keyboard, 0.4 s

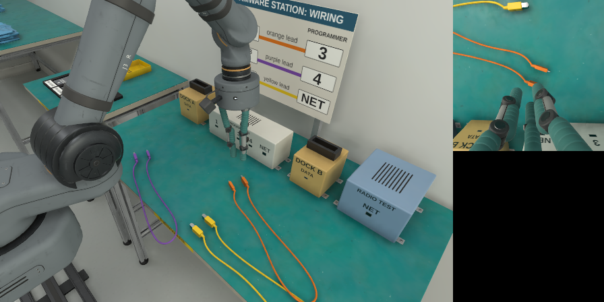R 34 483 579, 6 99 -12, -99 7 10, 18. Base. Camera 611, 0 64 77, 100 0 0

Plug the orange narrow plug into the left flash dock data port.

> f31
